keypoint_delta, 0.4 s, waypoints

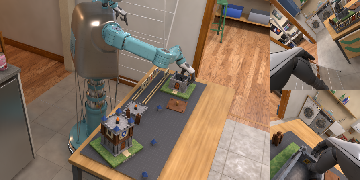R 421 960 1527, 3 100 3, 88 -1 -48, 28, tips 15 26 124, 24 68 125, 6 68 125. L -53 825 2112, 0 100 0, -100 0 7, 64, tips 15 8 124, 15 -100 126, 6 -43 74. Base. Camera 1059, 4 57 82, 100 -7 0

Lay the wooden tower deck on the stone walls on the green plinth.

R499485494490499496498500492t500499500i500500500m500500500 L500500500504500500496500500t500499500i500498500m500500500
